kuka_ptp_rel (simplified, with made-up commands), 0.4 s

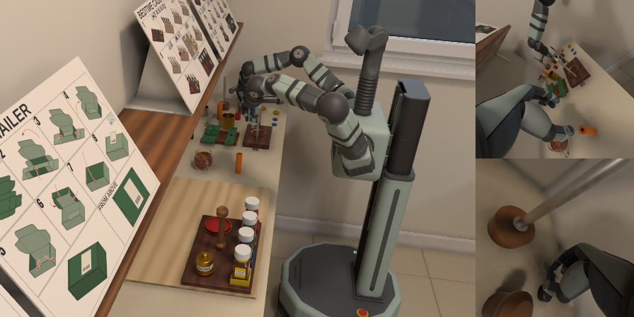R joints 129 33 17 71 64 -9 -3, 533 -517 18, -18 -9 -98, 44 -90 0, 0, tips 14 29 91, 16 46 92, 6 36 56, -8 35 50. L joints 157 32 45 104 21 -47 -64, 441 78 211, 1 0 -100, -30 95 -1, 46, tips 13 -10 104, 20 -69 106, 5 -69 105, -9 -34 55. Torso joints 533. Base. Camera 330 1644 977, 8 -86 -51, -99 -13 6

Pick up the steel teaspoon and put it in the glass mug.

R: PTP_REL {A1 0.40, A2 0.01, A3 -0.11, A4 0.05, A5 0.17, A6 -0.16, A7 -0.24}
L: GRIP(46.7)
